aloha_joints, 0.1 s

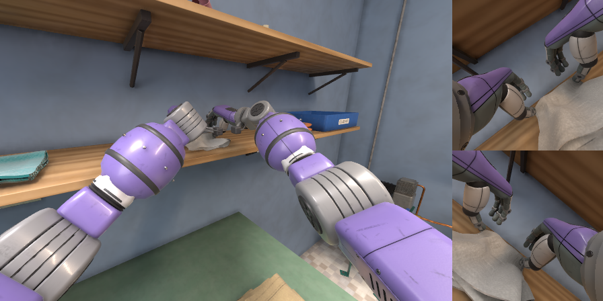R joints 108 5 -26 27 73 -40 -44, 792 -55 543, 64 37 -67, 52 43 74, 26, tips 15 26 125, 21 67 125, 4 68 125, -12 68 122. L joints 101 3 -47 62 -8 -68 49, 750 49 543, 73 18 -66, -65 -10 -75, 26, tips 15 -26 124, 21 -67 125, 4 -67 125, -12 -68 121. Torso joints 495. Base. Head -8 15. Camera 143 -13 637, 96 -14 -26, -14 -99 0
[1.757, 0.050, -0.824, 1.089, -0.144, -1.186, 0.858, 0.27, 0.015, -0.026, 0.124, 0.021, -0.067, 0.125, 0.004, -0.067, 0.125, -0.012, -0.068, 0.121, 1.889, 0.088, -0.459, 0.471, 1.276, -0.691, -0.772, 0.28, 0.015, 0.026, 0.125, 0.021, 0.067, 0.125, 0.004, 0.068, 0.125, -0.012, 0.068, 0.122, 0.495, 0.000, 0.000, 0.000, -0.141, 0.262]

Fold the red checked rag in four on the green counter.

[1.758, 0.053, -0.837, 1.084, -0.184, -1.151, 0.878, 0.31, 0.015, -0.025, 0.124, 0.021, -0.069, 0.125, 0.004, -0.069, 0.125, -0.012, -0.070, 0.121, 1.888, 0.078, -0.425, 0.455, 1.311, -0.656, -0.845, 0.31, 0.015, 0.025, 0.125, 0.021, 0.068, 0.125, 0.004, 0.070, 0.125, -0.012, 0.070, 0.122, 0.495, 0.000, 0.000, 0.000, -0.141, 0.262]
